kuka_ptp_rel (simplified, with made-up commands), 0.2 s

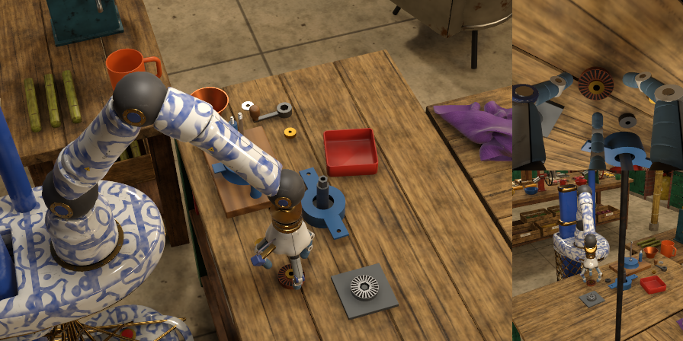R joints 27 29 2 108 -2 43 -115, 461 -191 841, 1 0 -100, -2 100 0, 75, tips 0 -45 147, 39 23 147, -39 23 147. Torso joints 464. Base. Camera 179 -1192 2295, 15 66 -74, 96 -27 -5

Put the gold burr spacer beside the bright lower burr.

PTP_REL {A1 0.01, A2 0.24, A3 0.00, A4 -0.38, A5 -0.01, A6 0.13, A7 -0.01}
GRIP(74.4)
